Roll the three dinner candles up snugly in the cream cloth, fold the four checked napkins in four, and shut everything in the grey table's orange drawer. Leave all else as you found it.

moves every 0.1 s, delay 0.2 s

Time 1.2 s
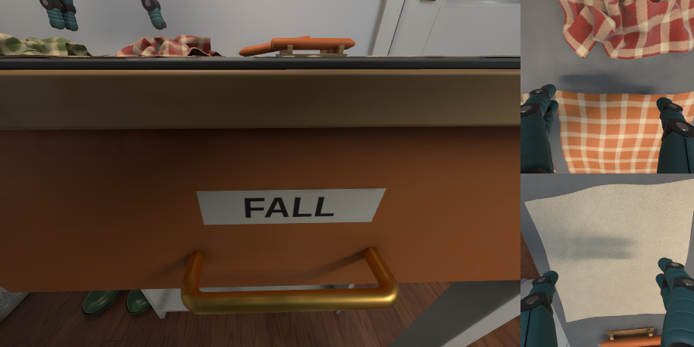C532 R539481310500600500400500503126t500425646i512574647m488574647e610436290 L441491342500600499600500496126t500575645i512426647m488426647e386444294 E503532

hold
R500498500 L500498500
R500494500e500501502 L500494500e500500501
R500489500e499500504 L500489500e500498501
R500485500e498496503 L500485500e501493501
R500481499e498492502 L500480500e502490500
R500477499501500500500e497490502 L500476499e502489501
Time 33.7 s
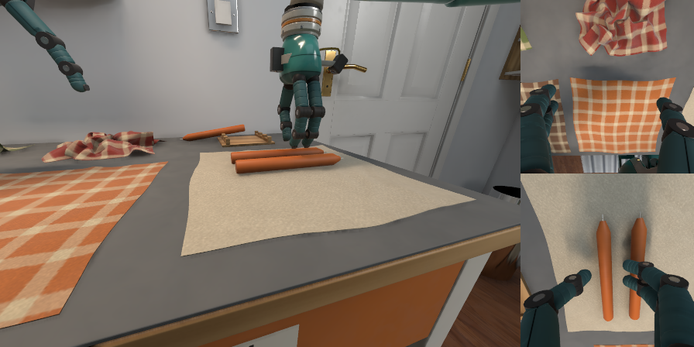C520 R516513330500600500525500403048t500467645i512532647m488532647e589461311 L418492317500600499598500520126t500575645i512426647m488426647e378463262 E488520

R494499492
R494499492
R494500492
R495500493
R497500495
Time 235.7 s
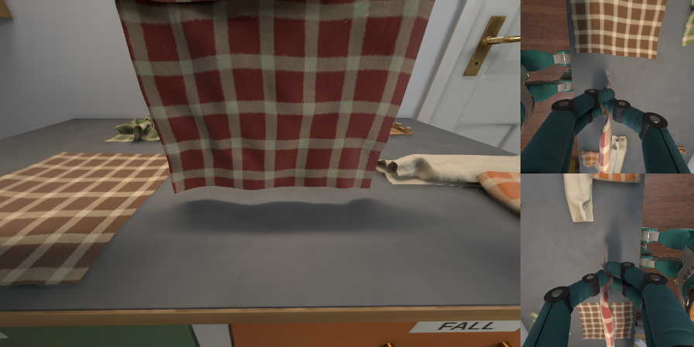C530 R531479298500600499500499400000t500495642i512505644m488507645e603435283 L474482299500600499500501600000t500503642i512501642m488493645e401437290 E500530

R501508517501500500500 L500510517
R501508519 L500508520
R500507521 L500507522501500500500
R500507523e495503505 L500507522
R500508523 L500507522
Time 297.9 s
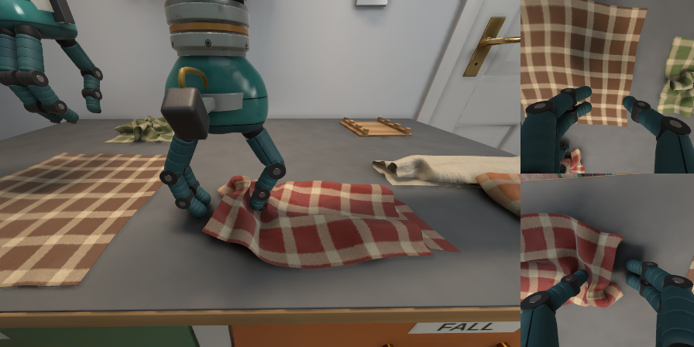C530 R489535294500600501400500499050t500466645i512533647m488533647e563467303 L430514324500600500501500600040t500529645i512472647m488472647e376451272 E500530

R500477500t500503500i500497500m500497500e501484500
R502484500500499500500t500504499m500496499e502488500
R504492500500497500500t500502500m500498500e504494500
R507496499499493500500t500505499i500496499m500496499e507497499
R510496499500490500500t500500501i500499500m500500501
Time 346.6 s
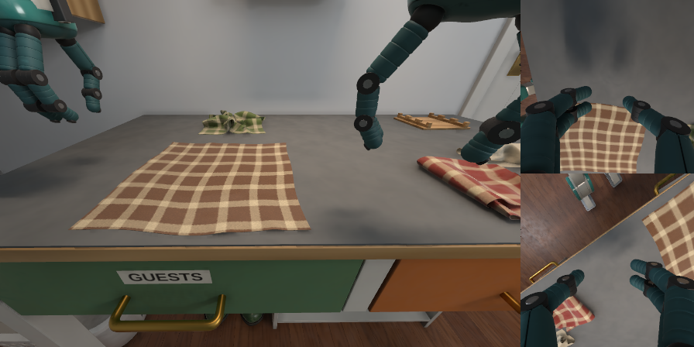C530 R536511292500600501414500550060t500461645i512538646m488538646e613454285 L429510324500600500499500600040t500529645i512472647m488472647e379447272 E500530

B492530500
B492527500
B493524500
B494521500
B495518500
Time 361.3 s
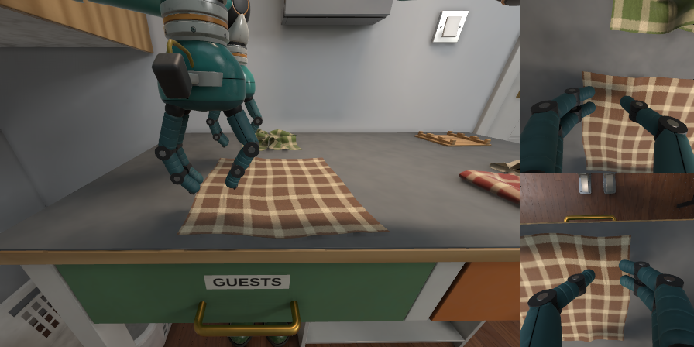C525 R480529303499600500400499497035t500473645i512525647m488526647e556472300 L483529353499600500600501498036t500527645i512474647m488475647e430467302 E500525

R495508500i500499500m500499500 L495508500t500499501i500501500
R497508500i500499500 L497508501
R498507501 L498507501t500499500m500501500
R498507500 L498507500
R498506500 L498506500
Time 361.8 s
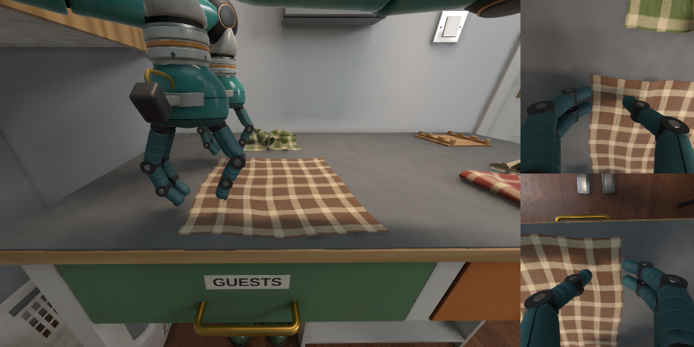C525 R476534303500600500400500497039t500471645i512527647m488527647e552475300 L479534353500600500600500498039t500529646i512473647m488472647e426470301 E500525

R499505500 L499505500
hold
R500501500 L500501500
hold
hold
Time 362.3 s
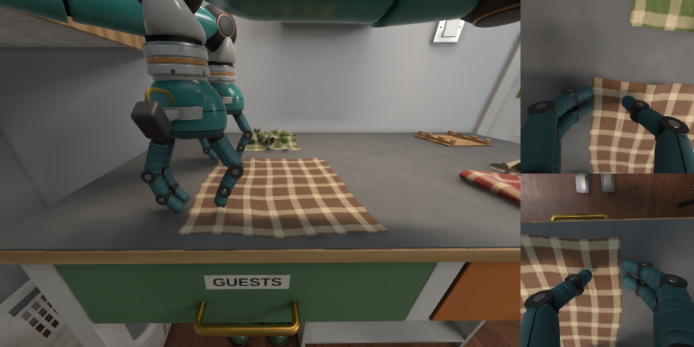C525 R475536303500600500400500497038t500471645i512527647m488527647e551476300 L478537353500600500600500498038t500528645i512473647m488473647e425471301 E500525

R500502500 L500502500500500501500
R500503500500500501500 L500503500500500503500
R500504500 L500504500500500504500
R501504500500500501500e502499500 L500504500500500503500
R500504500 L500504500
R500503500 L500504500500500501500
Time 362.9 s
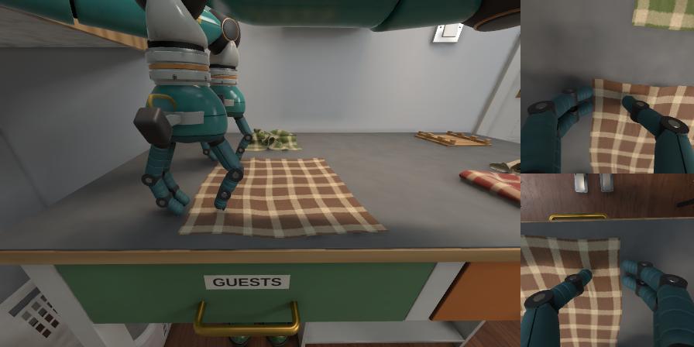C525 R475538303499600500400499497038t500471645i512527647m488527647e551477300 L478538353496600500600504498038t500528645i512473647m488473647e427471301 E500525

R500504500 L500504500
Rt500502500i500498500m500499500 Li500501500m500501500
R501502501t500503500i500497499m500496499 L500503500t500496499i500504499m500504499
R502502501t500508498i500493498m500492498 L501503500t500497501i500503500m500503500
R503502500t500516496i500488497m500487497 L502503500t500497499i500503499m500503499
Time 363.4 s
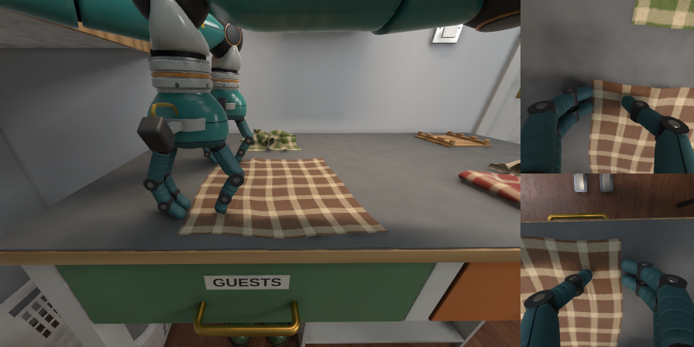C525 R475539303498600500400498497038t500472645i512526647m488527647e552477300 L478539354495600500600505498037t500527645i512474647m488474647e428472301 E500525

R502502500t500516495i500488497m500488497 L501503500t500492498i500507498m500507498
R502501501t500514496i500489497m500489497 L501503499t500499500i500501500m500501500
R502500501i500493499 L501502499t500494499i500505499m500505499
R502500500t500490505i500507504m500508503 L502502500t500501502i500500501m500500501
R502500500t500490506i500508504m500507504 L502502500t500499500i500501500m500502500
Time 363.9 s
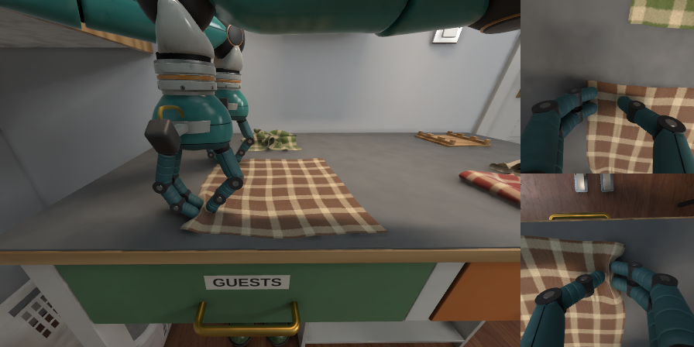C525 R476540303498600500400498497004t500490640i512512643m488511643e553478300 L479539353495600500600505498025t500522644i512479646m488479646e429472301 E500525

R502500500m500507503 L501502500t500492498i500507498m500507498
R502501500t500494503 L502502500t500483493i500514495m500514495
R502502500t500493502i500503501 Lt500482493i500515495m500514495
Ri500502501 Lt500489496i500509497m500509497
Rt500492502 Lt500513507i500490505m500490505
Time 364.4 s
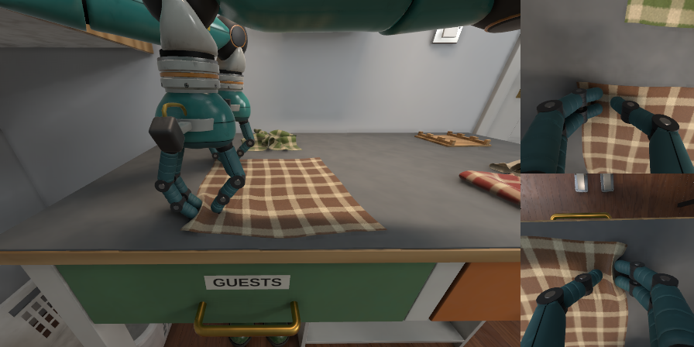C525 R477539303498600500400498497016t500485644i512518646m488518646e554477300 L480540353495600500600505498003t500509640i512489643m488489643e430472301 E500525

Rt500493502 Lm500488505
Rt500496502i500499500m500499500 Li500491504m500491504
Rt500501500i500497499m500498499 L500499500500500499500t500512502i500492501m500493501
R503503501t500506498i500494498m500495498 L500496500500500497500t500512502
Rt500513495i500489496m500490496 L500494500500500496500t500510501i500496500
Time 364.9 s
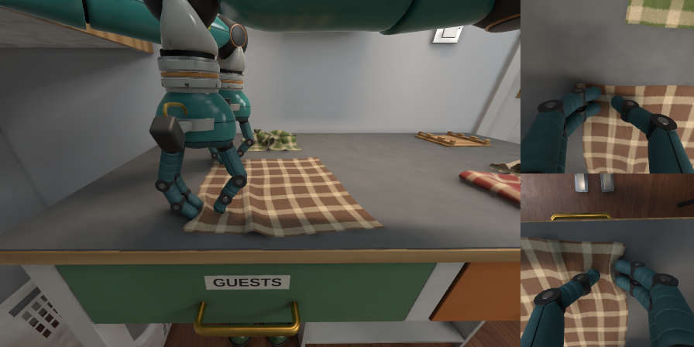C525 R477539303498600500400498497019t500482645i512518647m488518646e554477300 L480540353495600500600505498013t500513644i512484646m488484646e430472301 E500525

R502502500t500517492i500486494m500486495 L500493500500500496500t500503500i500498500m500497500
R502501500t500518492i500485494m500485495 L497494500t500504500i500494500m500493500
R502500500i500488496m500488496 L494495500
R502500500t500512495 L491496500
R502500500t500513494i500488496m500488496 L487497501
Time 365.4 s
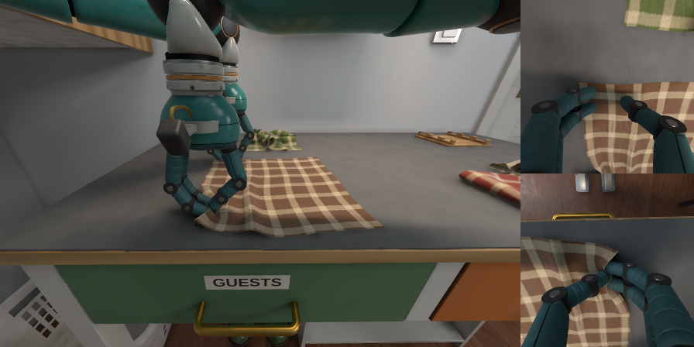C525 R479540303498600500400498497000t500495640i512507643m488507643e555478300 L479536353500600500600500498033t500526645i512476647m488476646e427471301 E500525

R502500500i500488495m500488495 L487498501
Rt500514492i500487494m500487494 L490499500
R501500500t500515492i500487494m500486494 L494500500
L498501500
R500499500 L500502500
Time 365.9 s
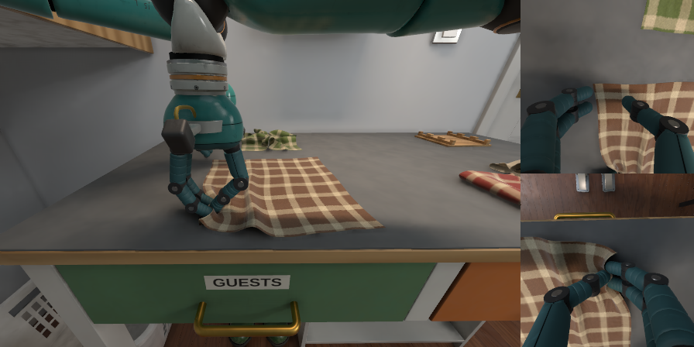C525 R479540303498600500400498497000t500496641i512506644m488507644e556478300 L474535354500600500600500498038t500528646i512473647m488473646e422470300 E500525

R500497500i500486494 L500503500
R500497500 L500504500
R500497500t500516491i500486493m500486493 L500503500
R500498500
hold
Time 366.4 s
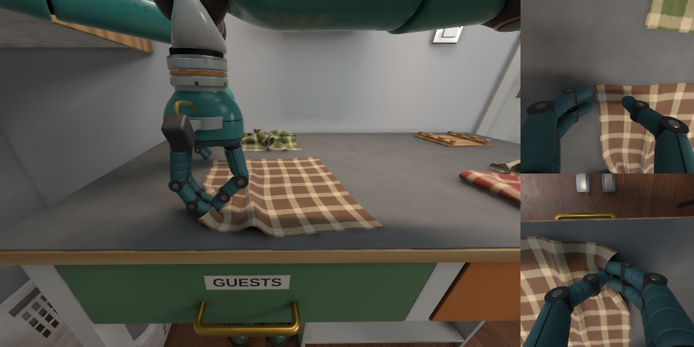C525 R480539303498600500400498497000t500495642i512505645m488507644e556477300 L473536354500600500600500498038t500528646i512473647m488473646e421471300 E500525

Rm500485493
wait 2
Ri500486493 L500502500500498500500
L501503500500495500500
L501504500500493500500
L501505500500493501500
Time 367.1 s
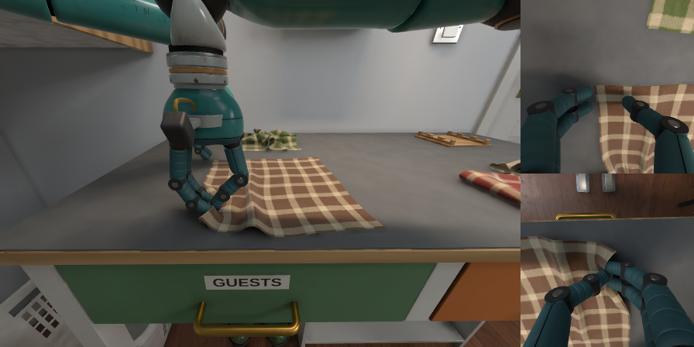C525 R480538303498600500400498497000t500496642i512505645m488506645e556477300 L473537354500600500600500499038t500528646i512473647m488473646e421471300 E500525

L501505500
L500504500
L500503500
L500503500t500498500i500502500m500501500
Lt500497500m500502500
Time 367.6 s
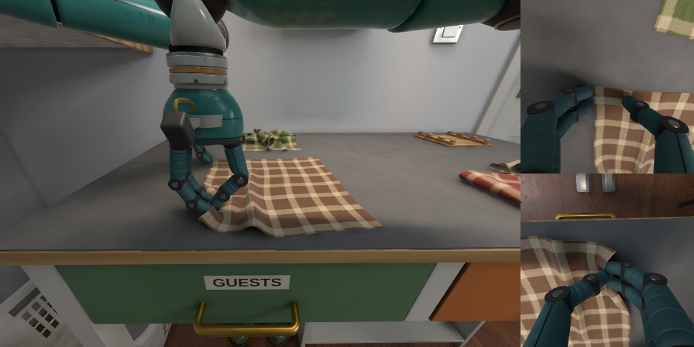C525 R480538303498600500400498497000t500496642i512505645m488506645e556477300 L474539354499600500600501508038t500528646i512473647m488473646e423472300 E500525

L501503500499499500500t500499500i500501500m500501500
L502503500t500498500i500502500m500501500
L502502500t500492498i500506499m500506499
L502502500t500484495i500513497m500513497
Lt500477491i500518494m500519494
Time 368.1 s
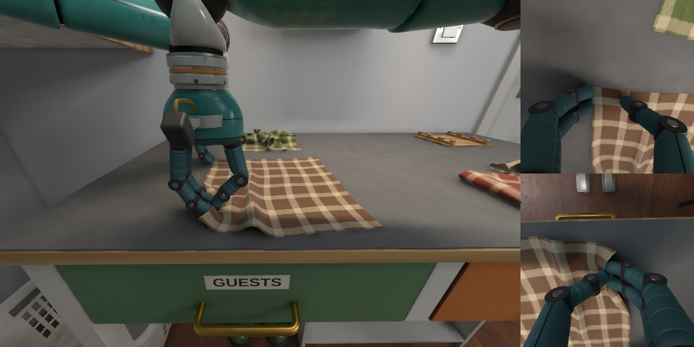C525 R480538303498600500400498497000t500496642i512505645m488506645e556477300 L475539354500600500600500509033t500525645i512475646m488474646e423473300 E500525

R500499500 L501501500t500481493i500516495m500516495
L502500500t500491498i500509498m500509498
L503500500t500499502i500503501m500503501
L502500500t500503503i500499502m500500501
L502500500t500504503i500498502m500499501
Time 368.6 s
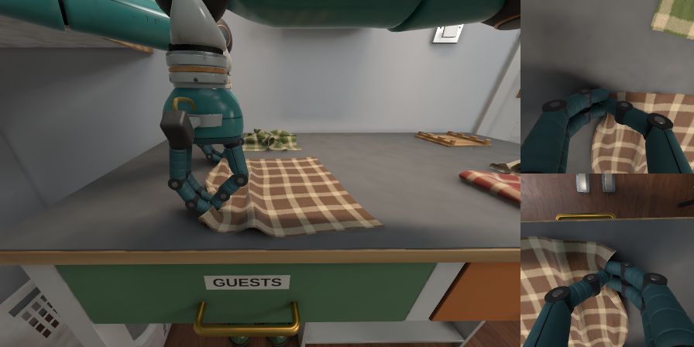C525 R480538303498600500400498497000t500496642i512505645m488506645e556477300 L476540354499600499600501509000t500503639i512493642m488491642e424473300 E500525

L502500500t500507504i500496502m500497502
L502500500t500509504i500493503m500494503
L502500500t500506504i500496503m500496503
L502500500t500500502i500501501m500500502
L502501500i500503501
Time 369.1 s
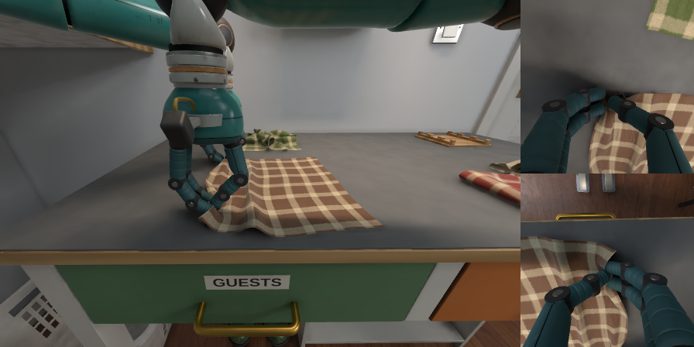C525 R480538303498600500400498497000t500496642i512505645m488506645e556477300 L477540354499600500600501509003t500510643i512490645m488490644e425473301 E500525

L503502500t500497501i500505500m500503501
L503502500t500496500i500505500m500504500
Lt500496500i500505500m500505500
L502503500t500495500i500505500m500505500
Li500505500m500501500
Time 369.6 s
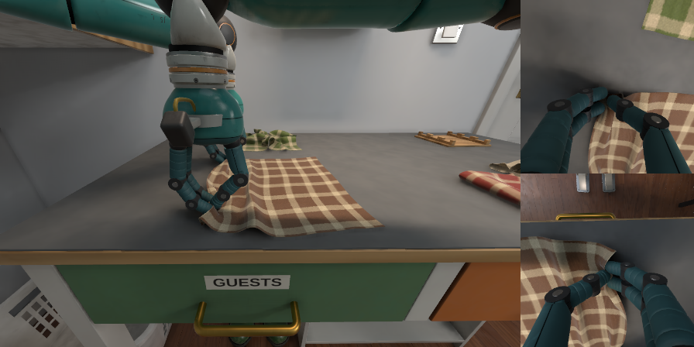C525 R480538303498600500400498497000t500496642i512505645m488506645e556477300 L478539354499600499600501509000t500508645i512493647m488490647e426473301 E500525

L502503500t500495500i500505500
Lt500494497i500505498m500506498
Lt500485491i500512493m500515494
Lt500477485i500518489m500522490
Lt500477486i500518490m500521490
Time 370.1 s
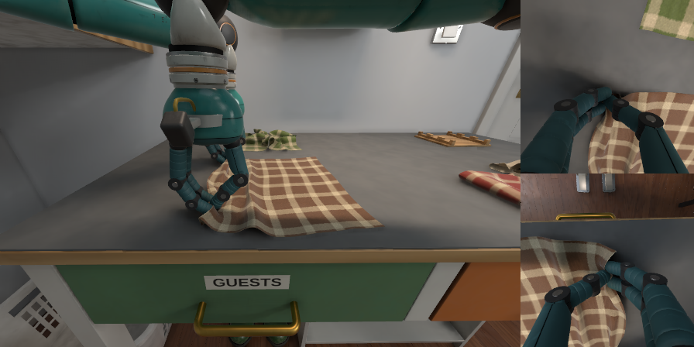C525 R480538303498600500400498497000t500496642i512505645m488506645e556477300 L478539354499600499600501509000t500504646i512497647m488490647e427473301 E500525

Lt500479487
R500499500 L501500500
R500498500 L501498500t500482488
R500496500 L501495500m500513493
R500495500 L501492500
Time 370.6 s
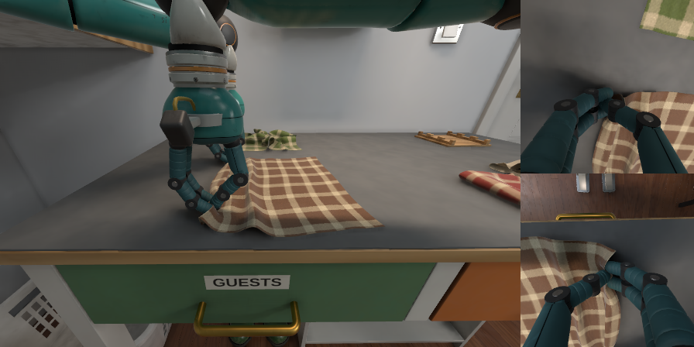C525 R480538303498600500400498497000t500496642i512505645m488506645e556477300 L478539354499600499600501509000t500497642i512499646m488500643e427473301 E500525

R500492500 L503489499
R501489500 L504487499500501500500
R503486500500500499500 L505485499500502500500
R504484500 L506484498500502499500
R504485500500500499500 L506484498500502499500
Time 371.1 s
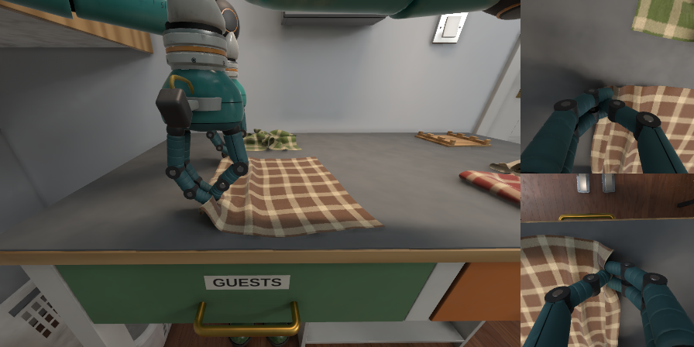C525 R480534303498600500400498497000t500496642i512505645m488506645e557475300 L479535353499600500600501508000t500497642i512499646m488501643e427470301 E500525

R503488499 L505488499
R502492500 L504492500500501500500t500501500i500502499m500498501
hold
L500500500t500498499i500504498m500501500
Lt500495497i500507496m500503498
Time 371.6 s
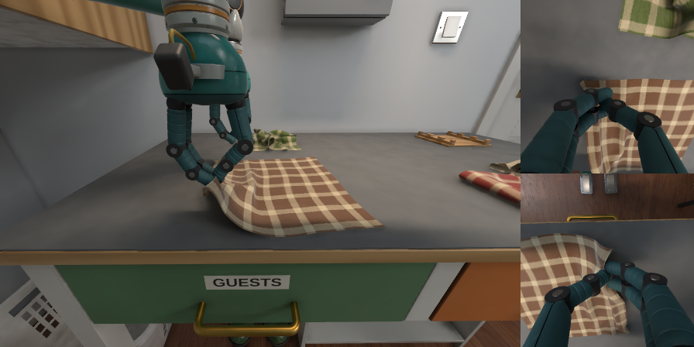C525 R482527303500600500400500497000t500496642i512505645m488506645e557471300 L482527353500600500600500505000t500499643i512498646m488500644e428467301 E500525

Lt500499499i500504498m500499500
Lt500503500i500501499m500496501
Lt500505501i500499500m500495502
L499501499t500511502i500493501m500489503
L497502498500499500500t500523503i500483502m500481503
L496503497t500534503i500477501m500468503
L496503496500499500500t500528502i500474501
L495503496500498500500i500483500m500483500
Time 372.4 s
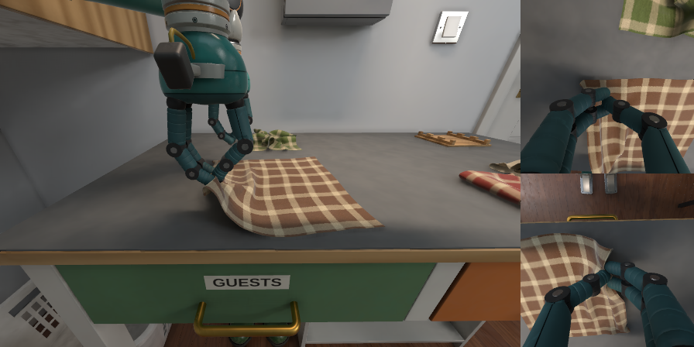C525 R482527303500600500400500497000t500496642i512505645m488506645e557471300 L482528352500600500600500505000t500507643i512492646m488493645e427467301 E500525

L495503496t500505500m500493500
L495504496500499500500
L495504496500498500500
L496504496t500499500m500500499
L497503497500499500500
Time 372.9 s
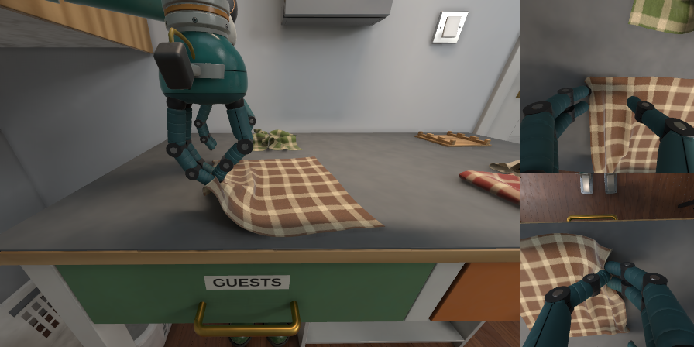C525 R482527303500600500400500497000t500496642i512505645m488506645e557471300 L479529350500600500600500508050t500535645i512468647m488467647e423468301 E500525

L498503498500499500500i500501499m500501499
L498504499500498500500m500501500
L498505499
L499504499500499500500
L499504498500499500500
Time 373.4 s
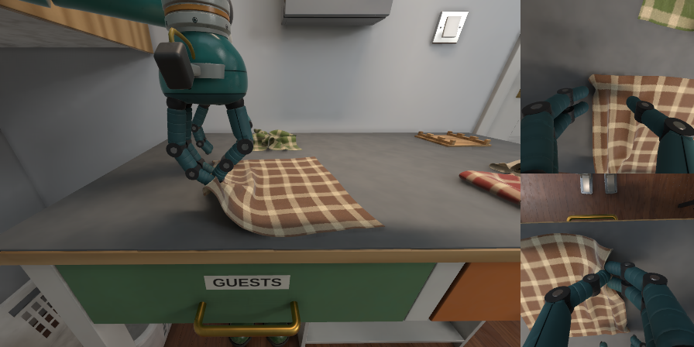C525 R482527303500600500400500497000t500496642i512505645m488506645e557471300 L477531349500600500599500511049t500534645i512468646m488468646e421469300 E500525

L499504499500499500500
L499503499500499500500
L499502499500499500500
hold
hold
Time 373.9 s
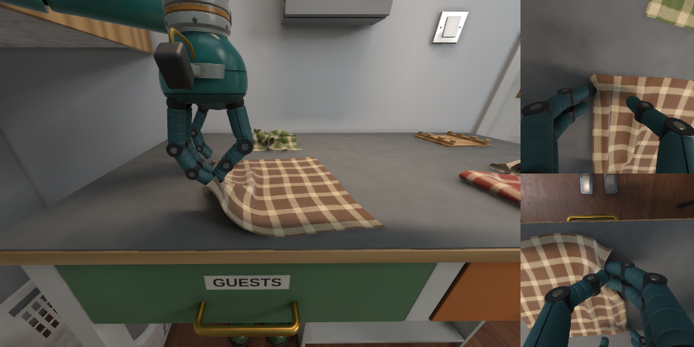C525 R482527303500600500400500497000t500496642i512505645m488506645e557471300 L477534348500600500599500513049t500534645i512468646m488468647e420470300 E500525

hold
L501505500t500499500i500501500m500501500
L501509500t500494499i500505499m500505499
L501510499t500498500i500501500m500502500
L500509499t500492499i500506499m500506499
L500508499t500501501i500499501m500499501
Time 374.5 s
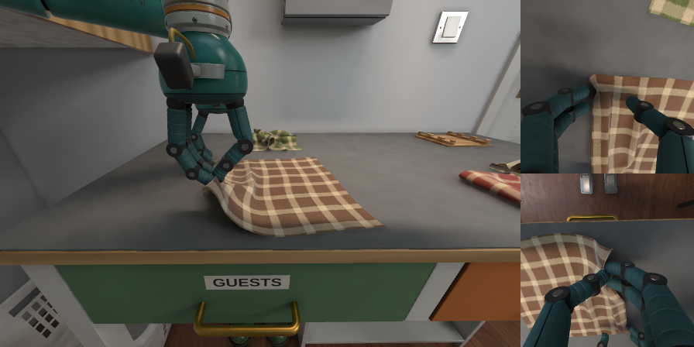C525 R482527303500600500400500497000t500496642i512505645m488506645e557471300 L477536348500600500599500513046t500532645i512470646m488469646e420471300 E500525

L500506500
L500504500
L501503500t500499500i500500501m500501500
L502502500t500499500i500501500
L503502500t500495499i500504499m500504499
